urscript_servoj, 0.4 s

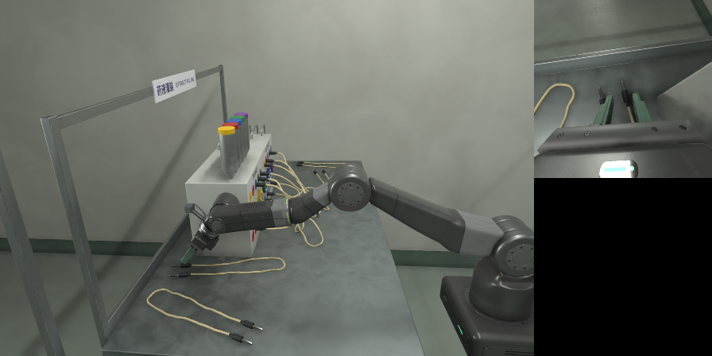R joints 1 76 22 -3 43 4, 955 -88 49, 62 -5 -78, -7 -100 1, 34. Torso joints 410. Base. Camera 549 877 686, 13 -93 -36, -99 -13 -5
servoj([0.0174, 1.3239, 0.3917, -0.0520, 0.7492, 0.0726])
rq_move(176)
set_torso([0.410])
set_base([0.000, 0.000, 0.0000])

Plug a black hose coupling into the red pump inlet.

servoj([0.0252, 1.3982, 0.3158, -0.0367, 0.7510, 0.0484])
